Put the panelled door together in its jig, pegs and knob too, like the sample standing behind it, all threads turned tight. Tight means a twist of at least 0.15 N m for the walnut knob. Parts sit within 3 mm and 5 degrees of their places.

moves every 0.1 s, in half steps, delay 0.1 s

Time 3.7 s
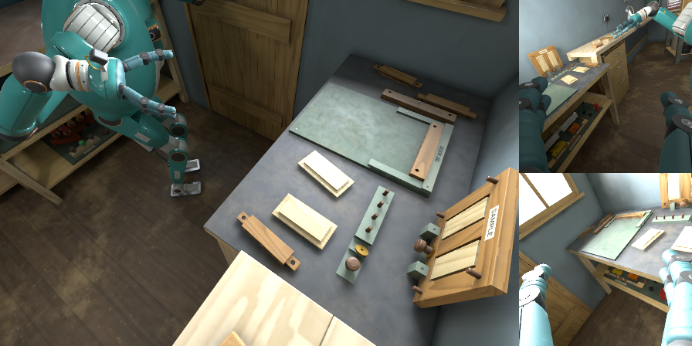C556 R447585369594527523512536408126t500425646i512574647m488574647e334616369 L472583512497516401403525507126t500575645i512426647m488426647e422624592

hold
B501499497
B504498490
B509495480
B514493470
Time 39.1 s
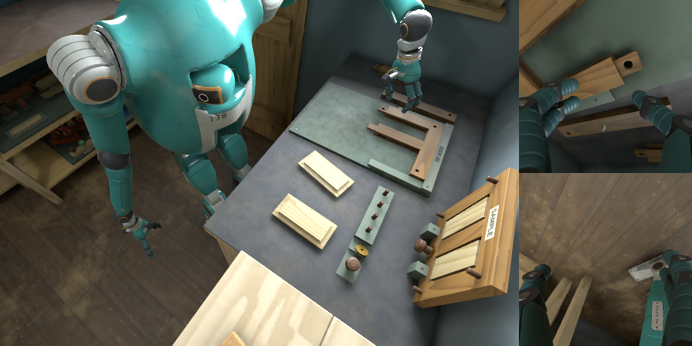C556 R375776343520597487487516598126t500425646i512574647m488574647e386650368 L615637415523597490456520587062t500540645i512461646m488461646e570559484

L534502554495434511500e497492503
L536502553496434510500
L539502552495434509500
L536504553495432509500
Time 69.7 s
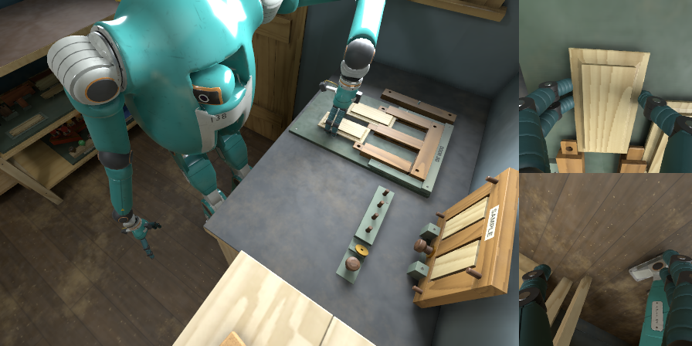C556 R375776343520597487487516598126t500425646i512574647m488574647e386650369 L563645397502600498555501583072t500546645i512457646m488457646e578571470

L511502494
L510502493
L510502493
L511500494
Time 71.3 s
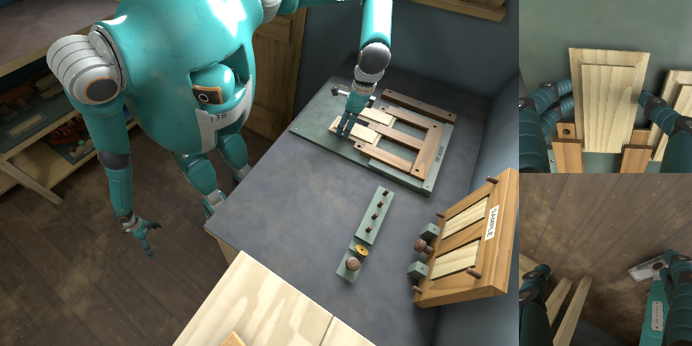C556 R375776343520597487487516598126t500425646i512574647m488574647e386650369 L571645392502600498555501583072t500546645i512457646m488457646e579571465

L508502494
L511502494
L511502494
L508502494
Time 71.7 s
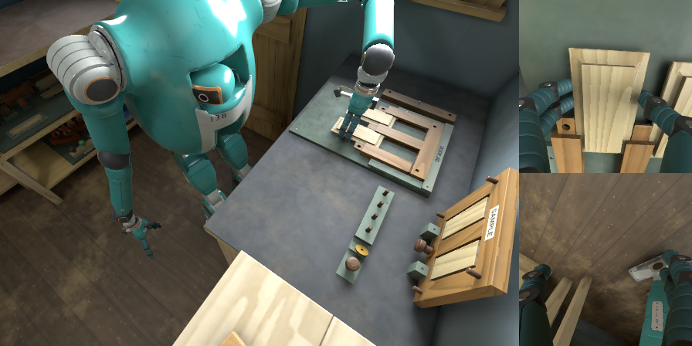C556 R375776343520597487487516598126t500425646i512574647m488574647e386650369 L573645391502600498555501583072t500546645i512457646m488457646e579572465

hold
hold
L501500499t500470494i500525496m500525496
Lt500486499i500511499m500511499
Lt500501500i500499500m500499500
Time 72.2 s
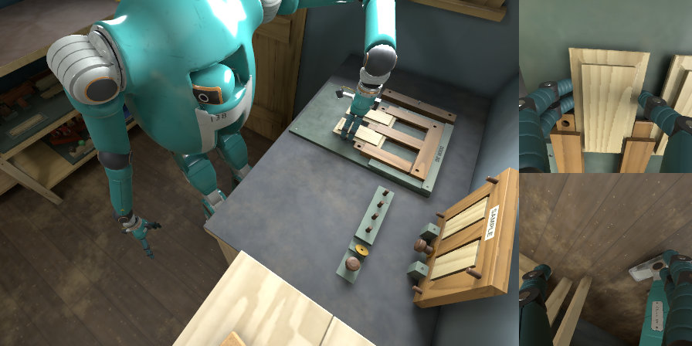C556 R375776343520597487487516598126t500425646i512574647m488574647e386650369 L574645390502600498555501583072t500546645i512457646m488457646e579572464

Lt500502500i500498500m500498500
Lt500503500i500497500m500497500
L500498503t500503500i500497500m500497500
L500490503t500505500i500494500m500494500
L500484500t500503500m500495500
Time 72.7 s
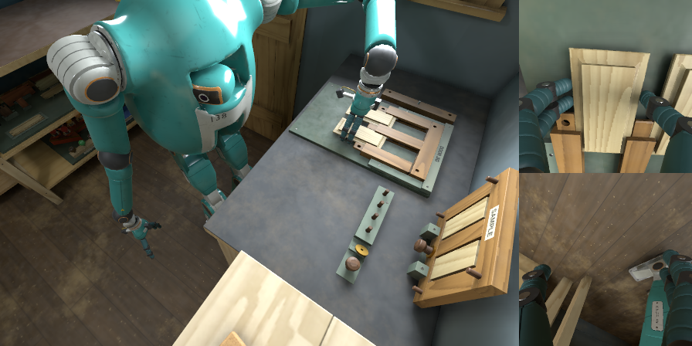C556 R375776343520597487487516598126t500425646i512574647m488574647e386650369 L574645390502600497555501583080t500550645i512453646m488453647e579571465

L501482499m500497500
L500484500
L500490500
L500496500
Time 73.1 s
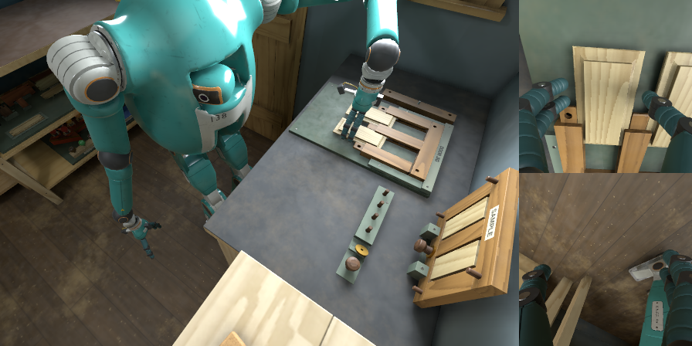C556 R375776343520597487487516598126t500425646i512574647m488574647e386650369 L574641390502600497555501583086t500552645i512449646m488449647e579570465

hold
hold
L513484507t500489500i500509500m500508500
L530468515t500486500i500513500m500512500
L556468528i500513500m500512500
